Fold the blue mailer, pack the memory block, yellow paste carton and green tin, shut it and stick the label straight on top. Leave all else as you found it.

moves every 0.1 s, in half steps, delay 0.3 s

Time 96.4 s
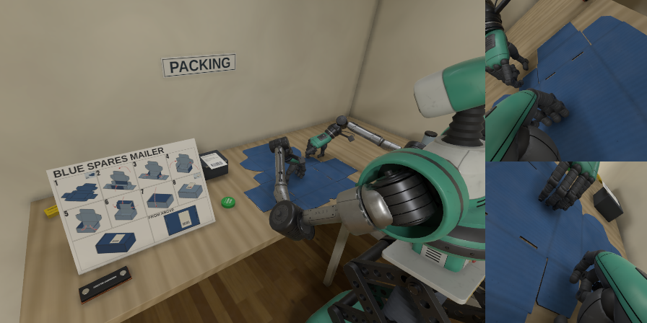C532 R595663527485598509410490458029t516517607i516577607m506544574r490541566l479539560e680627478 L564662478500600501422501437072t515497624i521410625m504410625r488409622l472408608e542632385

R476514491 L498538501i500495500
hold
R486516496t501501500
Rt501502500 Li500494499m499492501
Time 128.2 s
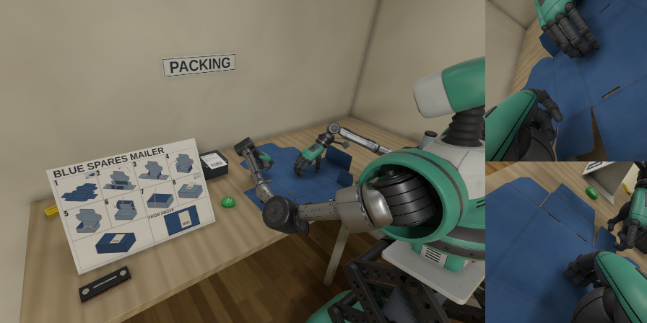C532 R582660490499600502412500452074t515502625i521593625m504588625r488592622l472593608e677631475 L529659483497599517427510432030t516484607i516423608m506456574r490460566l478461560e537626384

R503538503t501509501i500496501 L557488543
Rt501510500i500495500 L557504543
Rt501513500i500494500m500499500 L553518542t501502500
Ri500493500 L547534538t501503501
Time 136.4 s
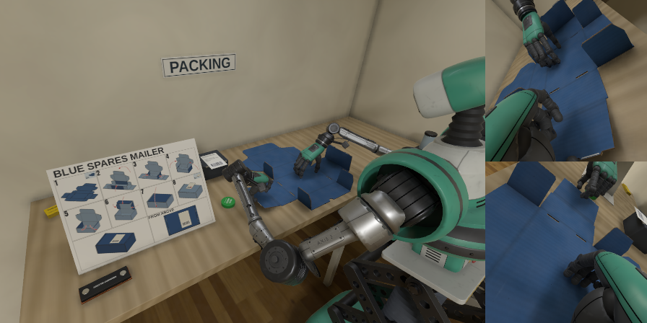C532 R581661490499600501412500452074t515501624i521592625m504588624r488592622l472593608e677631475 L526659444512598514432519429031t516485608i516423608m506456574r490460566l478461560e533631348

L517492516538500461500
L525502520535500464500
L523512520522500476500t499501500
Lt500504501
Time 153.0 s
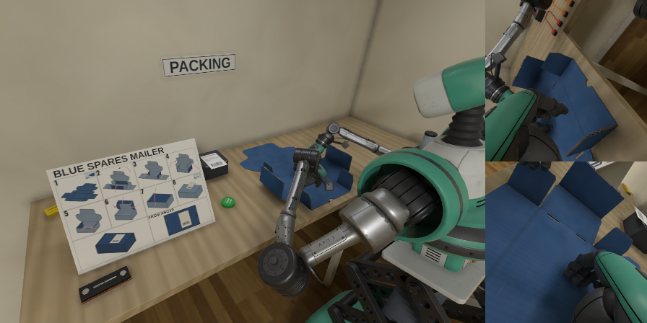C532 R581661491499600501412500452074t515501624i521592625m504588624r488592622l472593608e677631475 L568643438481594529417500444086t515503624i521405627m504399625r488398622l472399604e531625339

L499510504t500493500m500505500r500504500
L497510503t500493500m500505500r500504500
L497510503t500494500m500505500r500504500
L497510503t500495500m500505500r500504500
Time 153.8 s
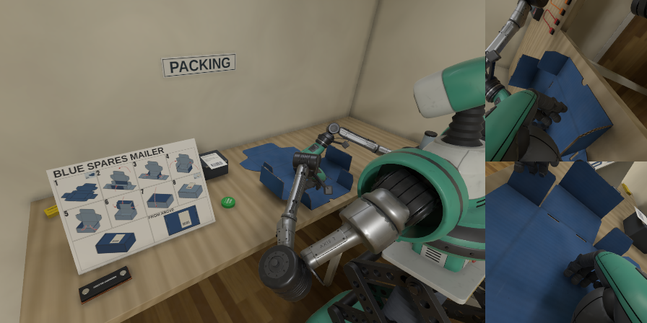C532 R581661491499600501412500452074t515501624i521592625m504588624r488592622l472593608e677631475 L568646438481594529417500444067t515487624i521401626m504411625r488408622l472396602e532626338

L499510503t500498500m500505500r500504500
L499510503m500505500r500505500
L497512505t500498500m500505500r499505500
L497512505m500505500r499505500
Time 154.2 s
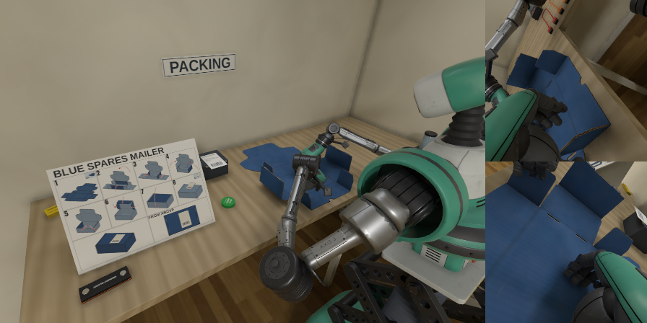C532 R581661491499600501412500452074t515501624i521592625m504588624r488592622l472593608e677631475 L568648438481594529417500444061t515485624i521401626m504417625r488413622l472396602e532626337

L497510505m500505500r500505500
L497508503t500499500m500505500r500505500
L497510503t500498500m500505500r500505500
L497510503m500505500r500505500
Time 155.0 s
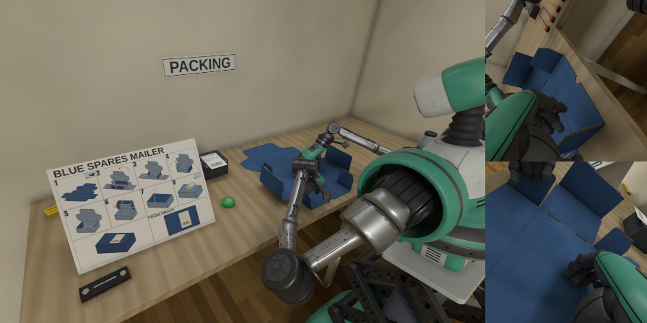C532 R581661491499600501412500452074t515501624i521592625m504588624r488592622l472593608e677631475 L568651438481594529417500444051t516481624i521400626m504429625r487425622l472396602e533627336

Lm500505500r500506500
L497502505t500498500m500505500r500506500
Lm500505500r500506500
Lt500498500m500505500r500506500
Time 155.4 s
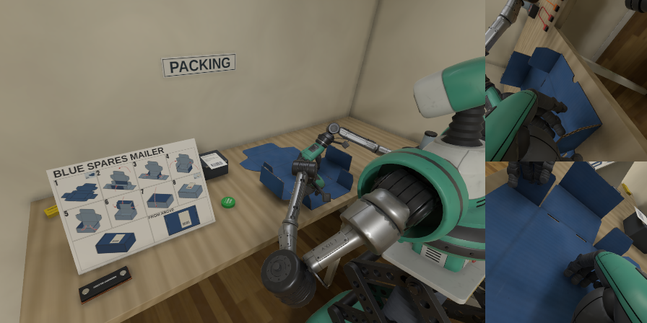C532 R581661491499600501412500452074t515501624i521592625m504588624r488592622l472593608e677631475 L568653437481594529417500444047t515480624i521400626m504435625r487432622l472396602e533627336

Lm500505500r500506500
Lt500498500m500505500r500506500
Lt500498500m500505500r500506500
Lt500498500m500505500r500506500
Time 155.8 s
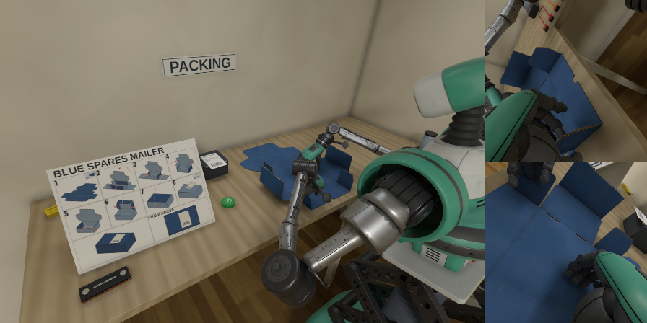C532 R581661491499600501412500452074t515501624i521592625m504588624r488592622l472593608e677631475 L568653438481594529417500444042t515478624i521400626m504441625r487439622l472396602e533627336

Lt500498500
Lt500498500
Lt500498500
Lt500497500
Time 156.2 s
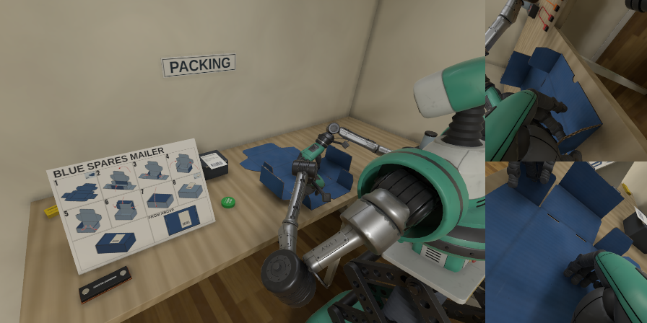C532 R581661491499600501412500452074t515501624i521592625m504588624r488592622l472593608e677631475 L568653438481594529417500444037t515476624i521400626m504447625r487447622l472396602e533627336

hold
Lt500497500
Lt500497500
hold
Lt500498500
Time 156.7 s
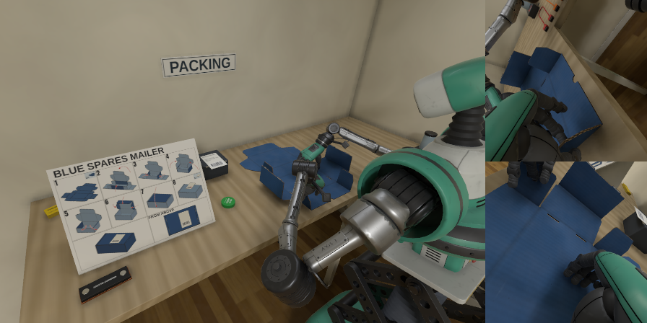C532 R581661491499600501412500452074t515501624i521592625m504588624r488592622l472593608e677631475 L568653438481594529417500444033t515473624i521400626m504449625r487449622l472396602e533627336

Lt500498500
Lt500498500
hold
Lt500498500
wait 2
Lt499498500
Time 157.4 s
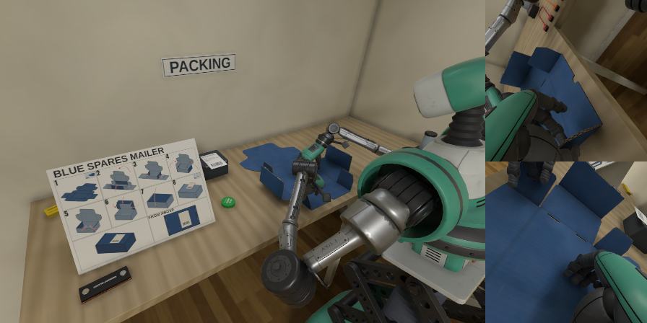C532 R581661491499600501412500452074t515501624i521592625m504588624r488592622l472593608e677631475 L568653438481594529417500444028t516468624i521400626m504449625r487449622l472396602e533627336

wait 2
Lt500498500
Lt501496499i500499500m500502499r500482500l501517507
Lt502486495i500505502m500505498r500479500l501518507
Lt503477490i500511502m501507496l501516506
Lt502477489i500512502m501508495l500507502
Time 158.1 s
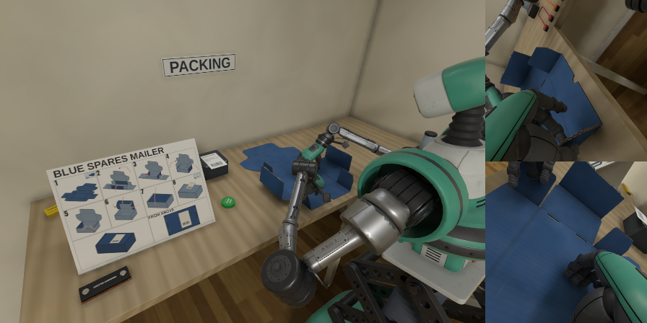C532 R581661491499600501412500452074t515501624i521592625m504588624r488592622l472593608e677631475 L568653438481594529417500444027t515466624i521400626m504449625r487449622l472396602e533627336

Lt502479491i500509502m501511495r500499499l500503501
Lt502483493m500513494
hold
Lm502514493
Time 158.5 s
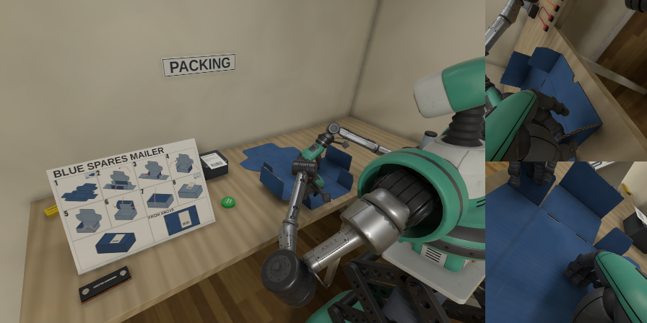C532 R581661491499600501412500452074t515501624i521592625m504588624r488592622l472593608e677631475 L568653438481594529417500444017t516460622i521409628m505447626r487428622l472414609e533627336

Lt503482492
hold
hold
hold
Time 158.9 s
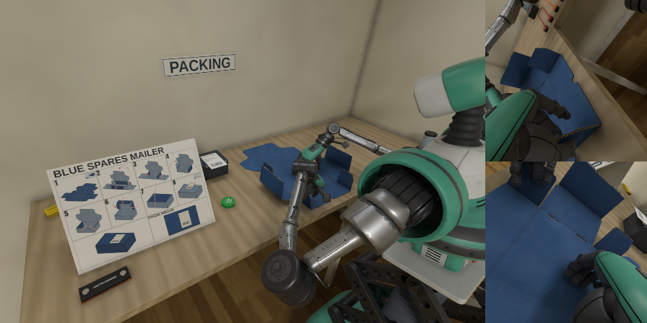C532 R581661491499600501412500452074t515501624i521592625m504588624r488592622l472593608e677631475 L568653438481594529417500445014t515460622i521414629m502447626r487429621l472416610e533627336

hold
L486490523485498492500
L474476544472498484500
L466476559468498478500t500483492m497515492
L463486564468500476500
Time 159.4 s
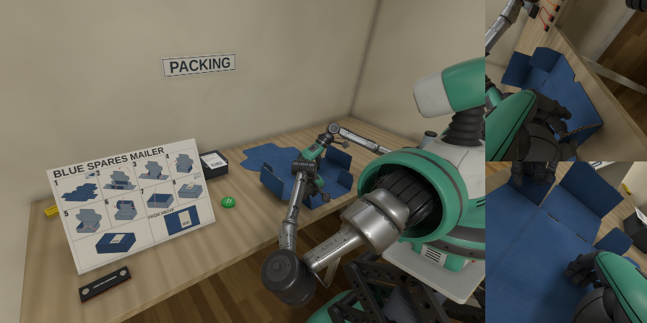C532 R581661491499600501412500452074t515501624i521592625m504588624r488592622l472593608e677631475 L568653438481594529417500444014t517460623i522414629m508447626r487429621l472416610e533627336

L462498566466500479500t500485494m498516491
L462508568469498480500
L465520563471498482500
L469528556476498484500t497486494
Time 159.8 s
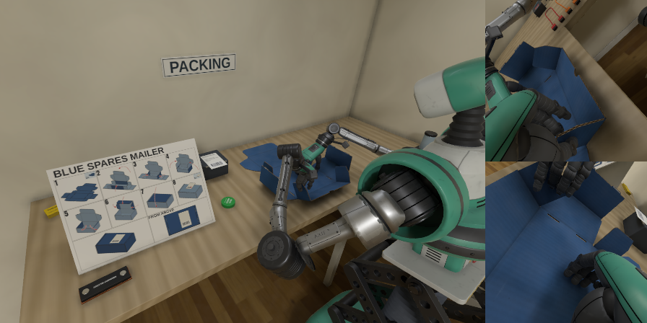C532 R581661490499600501412500452074t515501624i521592625m504588624r488592622l472593608e677631475 L563648446495600508417500444013t518459622i521414629m502447627r487429621l472416610e532629355

L478522538
L489512520497498499500
Lt496486494m502517490
hold
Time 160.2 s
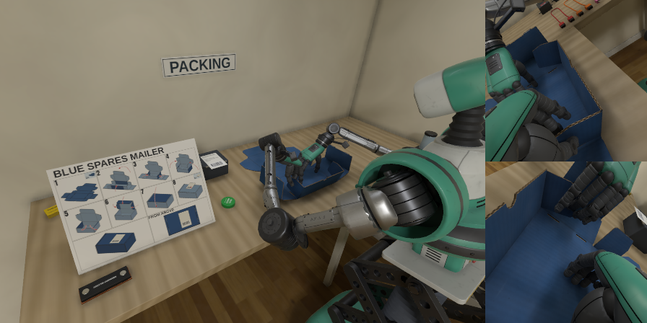C532 R581661490499600501412500452074t515501624i521592625m504588624r488592622l472593608e677631475 L557652457509599487417500445013t519459622i521414629m504447627r487429621l472416610e533628374

R504534501
R503504501501500496500t500499501i500502501m500506501r500503500l500503499
R502472499499502498500t500492500i500509500m500511501r500510501l500508496
R501448497500512500500t501486499i500509500m500513500r500511500l501509496 Lt496486494m503518489
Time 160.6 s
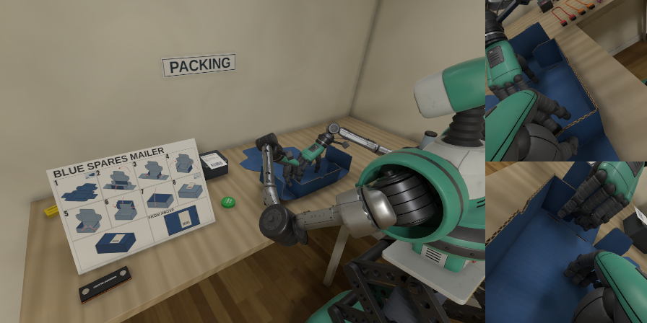C532 R581661490499600501412500452074t515501624i521592625m504588624r488592622l472593608e677631475 L556653458509598485417500445013t518459622i521414629m502447627r487429621l472416610e534628376

R505438494501526502500i500508499m500513500r500509500l500508496 L502500499t495490496
R509450487500540500500i500505499r500507499l500506497 Lt493491496
R510460486500548500500 Lm501514491
R509466489500552500500m500501500 Lt491490496
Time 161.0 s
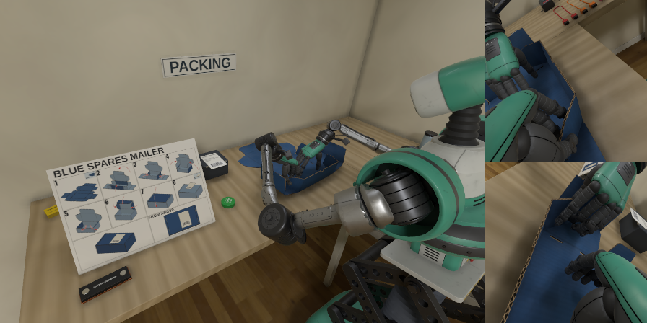C532 R582655491500600501411500455090t515494624i521600625m504598625r488600622l472598606e677630476 L555653460509599486417500444009t519456621i521414629m503450625r487429621l472416610e534628376

R509466489500554500500i500501500
R509466487497556499500
R510466486497556499500
R512472484500554500500 Lt490490495
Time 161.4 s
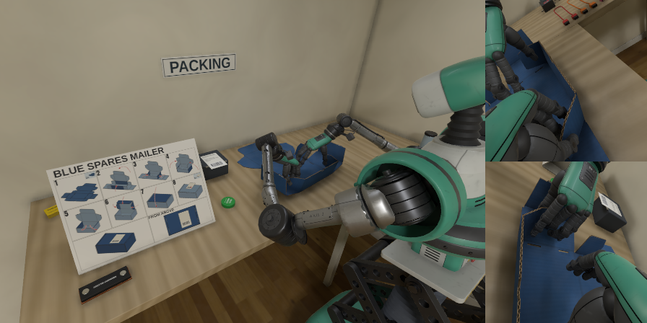C532 R584646488499600501401500487096t516488623i521605624m504606625r488607621l472604602e683631475 L556653459509599486417500444009t520457622i521414629m505450625r487429621l472416610e534628375

R514480483500554500500
R515490481497554499500
R518498476497554499500 Lt489491495
R521506473499554498500
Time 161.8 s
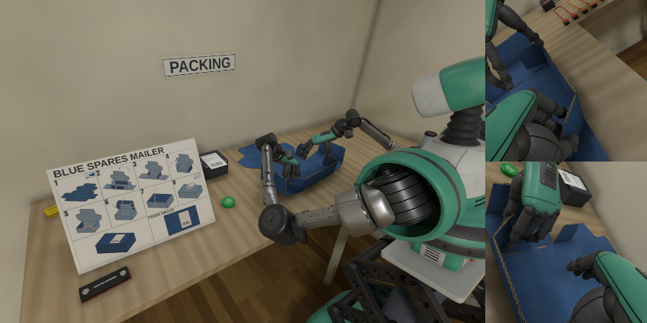C532 R586638485500600501404499528096t516488623i521605625m504606625r488607621l472604602e684631475 L556653459509599486417500444009t520456622i521414629m505450625r487429621l472416610e534628375

R521510475499552498500
R512508484500532500500
R504504492
hold
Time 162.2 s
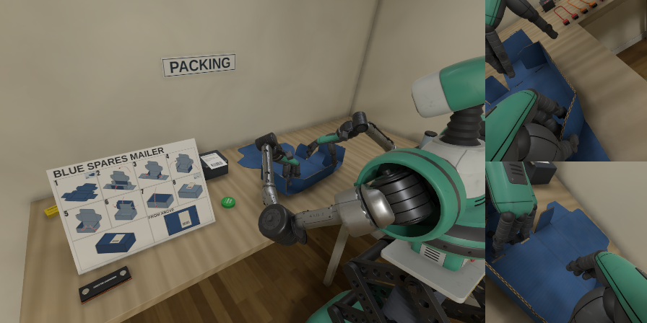C532 R590638481500600500423500564096t516488623i521605625m504606625r488607621l472604602e682634472 L556653459509599486417500444010t520457621i521414629m505451625r487429621l472416610e534628375

R500502500499500498500 Lt489490495m501515490
hold
hold
hold
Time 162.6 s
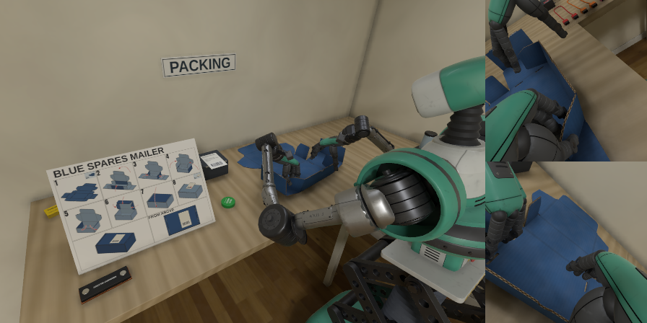C532 R592638478500600500433500574096t516488623i521605625m504606625r488607621l472604602e681636471 L556653459509599486417500444010t520457621i521414629m505451625r487429621l472416610e534628375

Lm502516490
hold
R500502500
hold
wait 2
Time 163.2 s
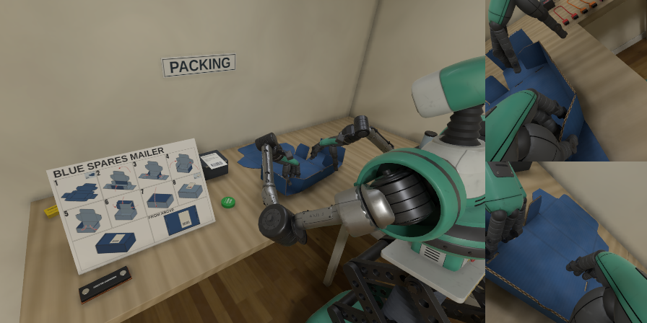C532 R592639478500600500433500574096t516488623i521605625m504606625r488607621l472604602e680635471 L556653459509599486417500444010t519457621i521414629m504451625r487429621l472416610e534628375

hold
Re505488511
Re515468529
R500498500e520454538 Lt489489495m501515490
Re519450536
Re514462525
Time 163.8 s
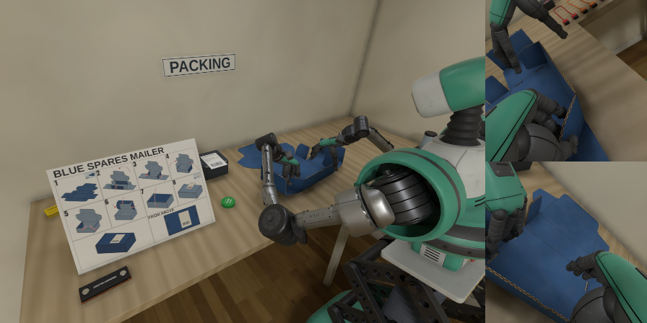C532 R592639478500600500433500574096t516488623i521605625m504606625r488607621l472604602e681635472 L556653459509599486417500444010t519457621i521414629m504451625r487429621l472416610e534628375

Lm501514491
hold
R500500500
hold
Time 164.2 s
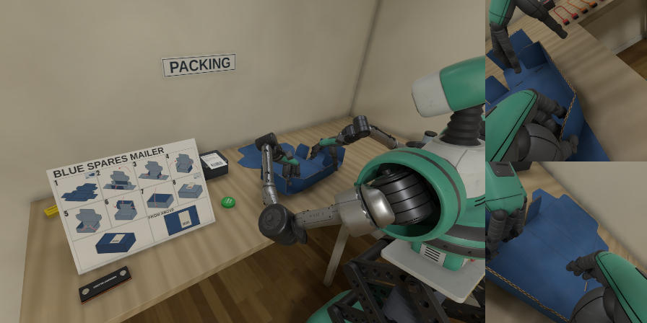C532 R592639478501600500433500575096t516488623i521605625m504606625r488607621l472604602e685625479 L556653459509599487417500444010t519457622i521414629m504451625r487429621l472416610e534628375

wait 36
L497500499 B501498501
L496500495498502501500 B502495503
L496502493 B503492506
L498502492497502499500 B504490507
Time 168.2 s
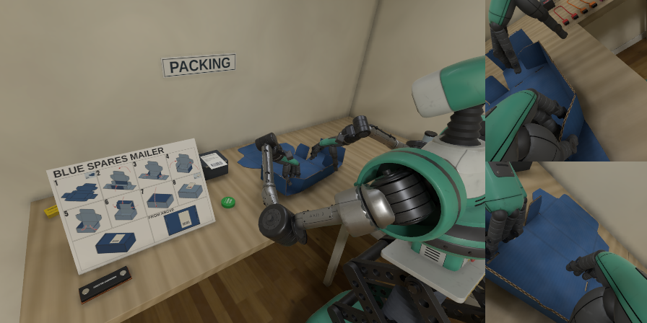C532 R592639478500600500433500574096t516488623i521605625m504606625r488607621l472604602e685625479 L556653459509599486417500444010t519457622i521414629m504451625r487429621l472416610e534628375

L495500491497504499500 B504488508
L493500490498504501500 B505487509
L494500487 B505487510
L494500487498504501500 B505487509
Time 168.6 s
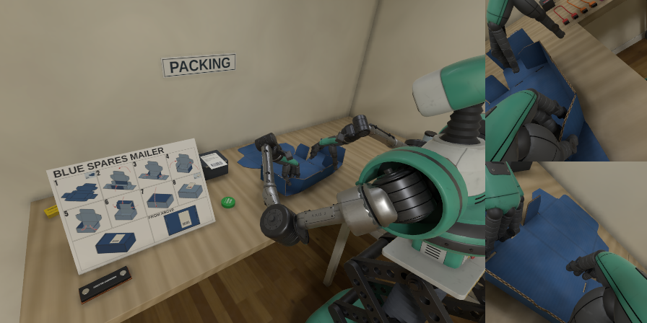C532 R592639480500600500432500573096t516488623i521605625m504606625r488607621l472604602e685625482 L555653459510599486417500444010t519457622i521414629m504451625r487429621l472416610e535628375

L495500489 B504488508
L495500491 B504490507
L496500493498502501500 B503493506
L496500495 B502495504
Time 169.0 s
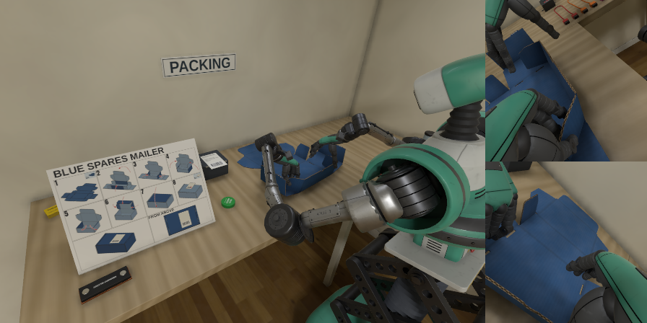C532 R593639484500600500430500572096t516488623i521605625m504606625r488607621l472604602e685625488 L555653459509599486417500444010t519457622i521414629m504451625r487429621l472416610e538628376

hold
hold
hold
hold
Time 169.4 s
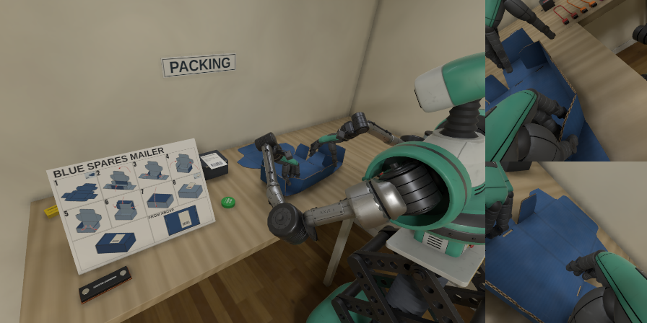C532 R593639486500600500429500570096t516488623i521605625m504606625r488607621l472604602e686625492 L555653459509599486417500444010t519457622i521414629m504451625r487429621l472416610e540627376

hold
L500500500500500500500
hold
hold
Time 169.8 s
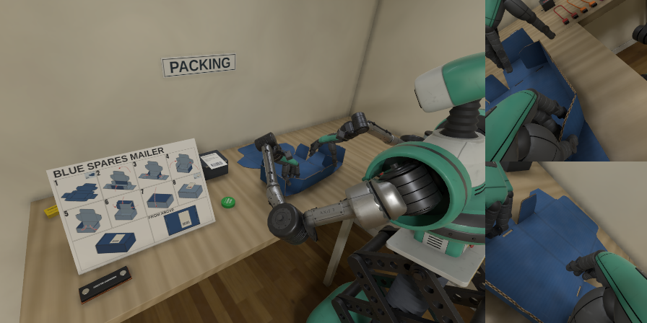C532 R593639486500600500429500570096t516488623i521605625m504606625r488607621l472604602e686625492 L555653459509599486417500444010t519457622i521414629m504451625r487429621l472416610e540627376

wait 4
R499502503
R497510518500494500500 L500500500495500497500
R497522532500490500500 L499500503492500494500
R499532530501492502500 L497502505492500494500
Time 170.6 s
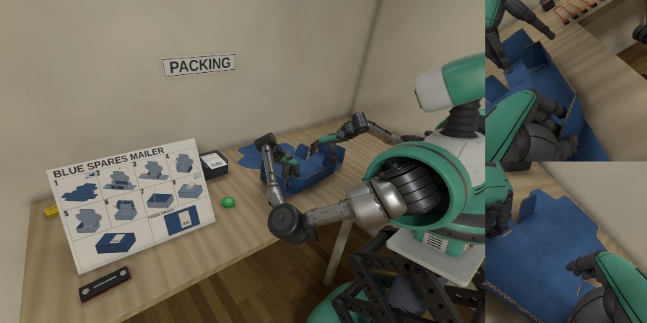C532 R593639486500600500429500570096t516488623i521605625m504606625r488607621l472604602e686625492 L555653459509599486417500444010t519457622i521414629m504451625r487429621l472416610e540627376

R499536517501496502500 L499502503490500495500
R499524504 L499502503490500495500
R500508500 L499502503492500494500
L498500501494500495500
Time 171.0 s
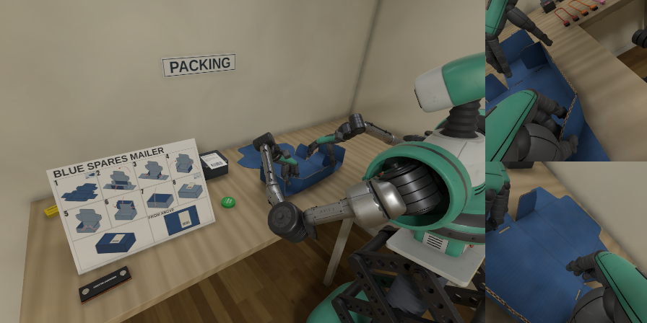C532 R592643491500600500425500567096t516488623i521605625m504606625r488607621l472604602e689625492 L555653459512598483417501444010t519457622i521414629m504451625r487429621l472416610e540627378

hold
hold
hold
hold
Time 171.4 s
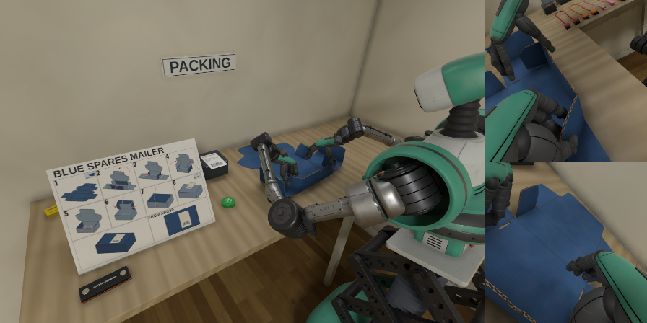C532 R592646492500600500425500566096t516488623i521605625m504606625r488607621l472604602e691626491 L554653460516596478417501444010t519457622i521414629m504451625r487429621l472416610e541627381

hold
L503500495
L503498495
hold
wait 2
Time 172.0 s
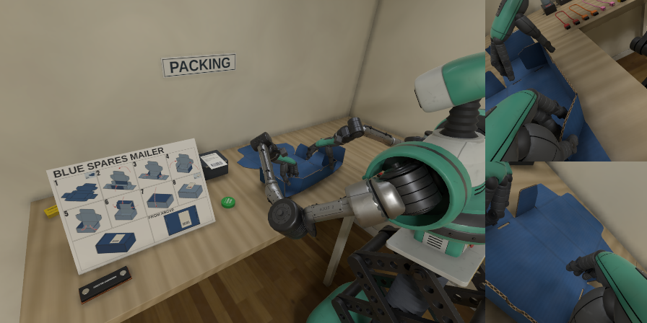C532 R592646492500600500425500566096t516488623i521605625m504606625r488607621l472604602e691626491 L555653459516596478417501444010t519457622i521414629m504451625r487429621l472416610e541627380

hold
hold
hold
Lt488488494
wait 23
R503520495
R506544492501498502500
R509554489503498503500
R511550488t499500500
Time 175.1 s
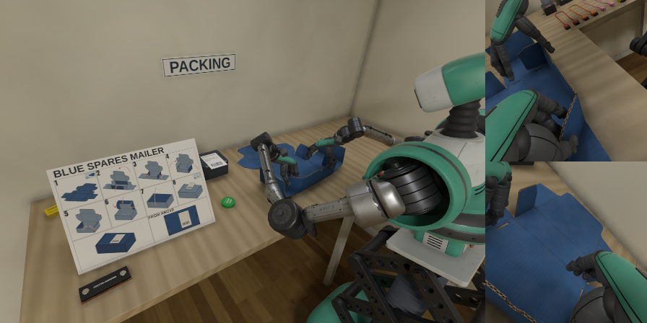C532 R592646492500600500425500566096t516488623i521605625m504606625r488607621l472604602e691626491 L555653459516596478417501444010t519457622i521414629m504451625r487429621l472416610e540627380

R508532491503500501500
Rt499501500
hold
hold
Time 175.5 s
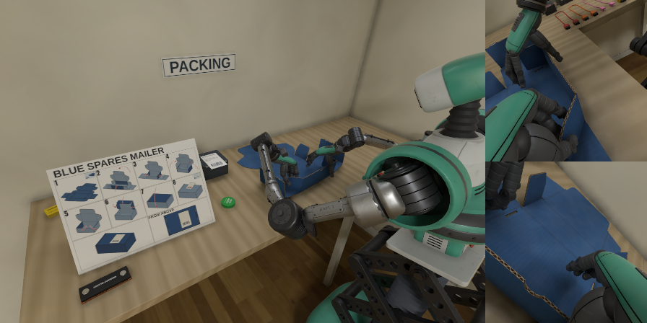C532 R594656489498600501425498566096t515487623i521605625m504606625r488607621l472604602e695629489 L555653459516596478417501444009t519457622i521414629m504451625r487429621l472416610e541627380

hold
hold
Rt501500500
R501508497
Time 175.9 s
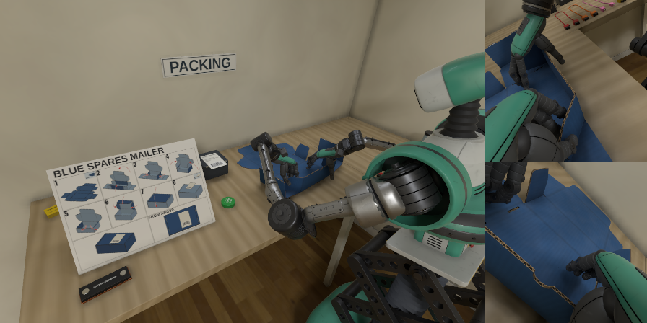C532 R594658489498600502425497566096t515488623i521605625m504606625r488607621l472604602e696630488 L555653459516596478417501444009t519457622i521414629m504451625r487429621l472416610e541627380

R503520497
R503524497
R501520497
R502522499
R501522502
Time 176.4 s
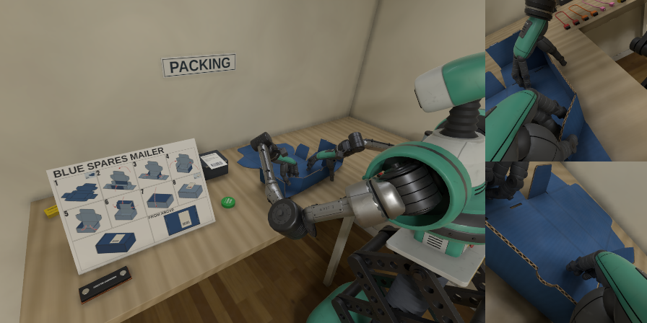C532 R594660489498600502425497566096t515487623i521605625m504606625r488607621l472604602e697630488 L555653459516596478417501444009t519457622i521414629m504451625r487429621l472416610e541627380

R501526502
R501530502t499501500
hold
R503530501m501500502
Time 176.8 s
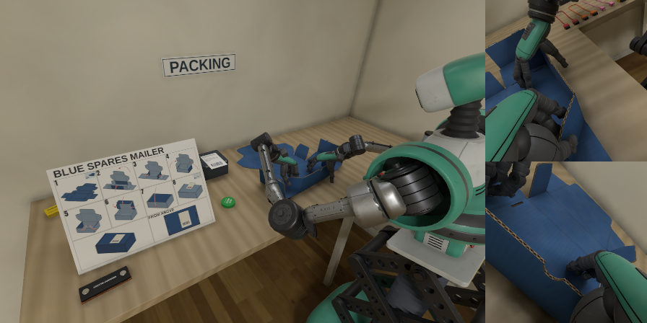C532 R594661488496600504425495565096t515487622i521605625m504606624r488607621l472604602e698631487 L555653459516596478417501444009t518457622i521414629m504451625r487429621l472416610e541627380

Rt500503500
hold
Rt500504501
R501534504t500506502
R501536504
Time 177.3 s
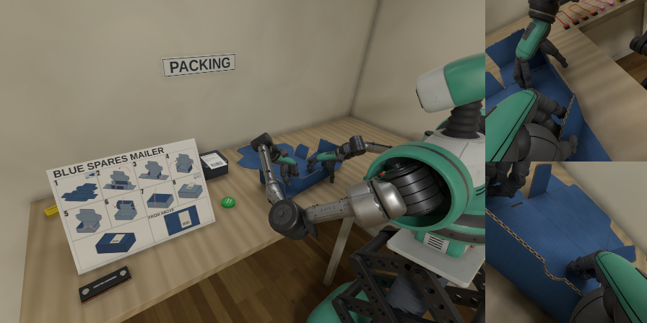C532 R594661488496600504425494566096t515487622i521605625m503607625r488607621l472604602e698631487 L555653459516596478417501444010t518457622i521414629m504451625r487429621l472416610e541627380

hold
hold
Rt500506501m502500502
hold
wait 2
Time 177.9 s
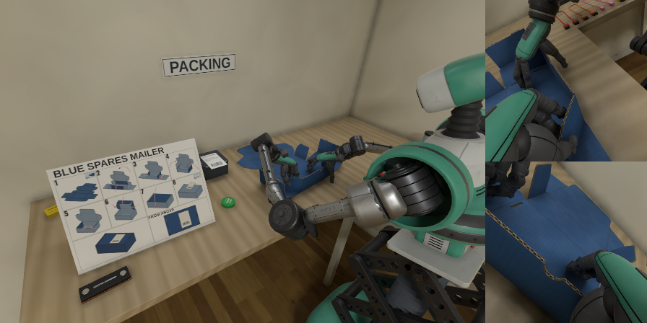C532 R594661488495600504425494566096t515486622i521605625m504606625r488607621l472604602e698631486 L555653459516596478417501444010t518457622i521414629m504451625r487429621l472416610e541627380

L497502505500500500500
hold
hold
hold
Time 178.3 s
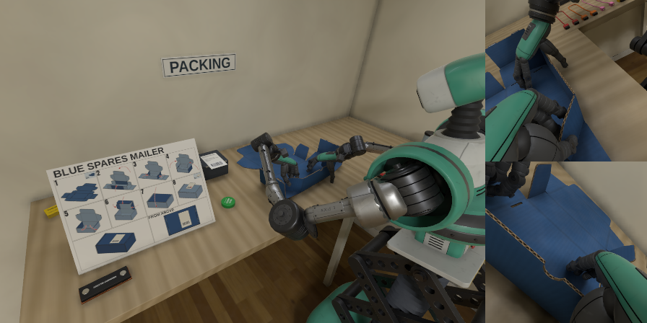C532 R594661488496600504425494566096t515487622i521605625m504607625r488607621l472604602e698631486 L555653459516596479417501444010t518457622i521414629m504451625r487429621l472416610e541627380

hold
Lt494494497m501508495
Lt499499500m500501500
Lt500501500i500499500m500499500r500499500l500499500
Lt500501500i500498500m500498500r500498500l500498500
Rm502498502 Lt499502500i500498500m500497500r500497500l500497500
R501538504 Lt499502500m500497500r500496500l500497500
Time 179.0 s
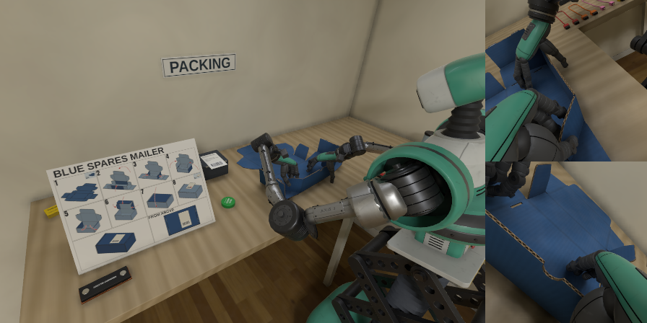C532 R594661488496600504425494566096t515487622i521605625m504607625r488607621l472604602e698631487 L555654459516597479417502444011t518458622i521414629m504450625r487429621l472416610e541627380

Lt498514501i500493499m500490500r500495500l501497499
Lt498520501i500488497m500486500r500497500l500497499
Lt498519502i500486497m500483500l500499500
Li500489497m500484500l500499500
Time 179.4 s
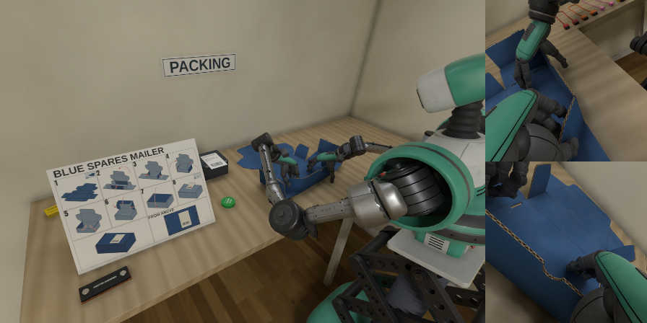C532 R594661488496600504425494566096t515487622i521605625m504607625r488607621l472604602e698631487 L555653459516596479417501444016t518461622i521412629m504447625r487425621l472412610e541627380

Lt499505501i500494499l500501500
L498500507t499502500i500499500l499500499
Rm502497501 L499498511498498501500i500502501l500502500
L500500515501496502500t500501500i500503501l500502499
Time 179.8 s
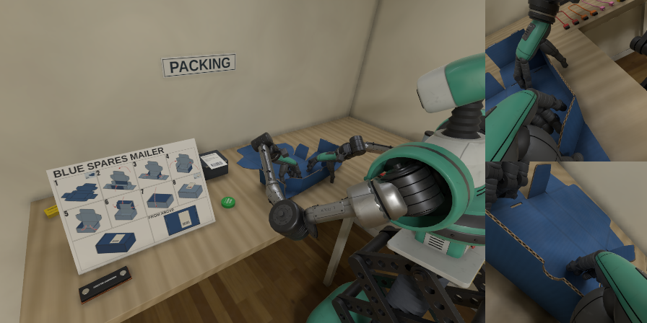C532 R594661488496600504425494566096t515487622i521605625m504607625r488607621l472604602e698631487 L555653459516596479417501444053t516480624i521397625m504428625r487423621l472411609e541627380

L501502518503494503500t500501500i500504500l500504499
L503502518503494503500i500503500l500503499
L503500518503494503500i500504499l499504498
L501502518506494505500i500503499l499501499
